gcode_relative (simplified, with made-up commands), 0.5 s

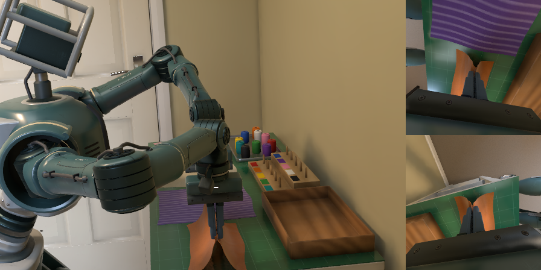R 379 -234 83, 0 1 -100, -100 5 0, 2. L 392 -33 83, 0 0 -100, 100 -5 0, 2. Base. Camera 254 -1339 582, 10 96 -25, 99 -11 -6

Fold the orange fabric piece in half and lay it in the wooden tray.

T1 G91 G1 X8.6 Y4.2 Z50.4 A-0.3 B-1.4 C0.5 S4.0
T2 G91 G1 X7.7 Y3.9 Z50.3 A-0.1 B-1.2 C0.5 S4.1
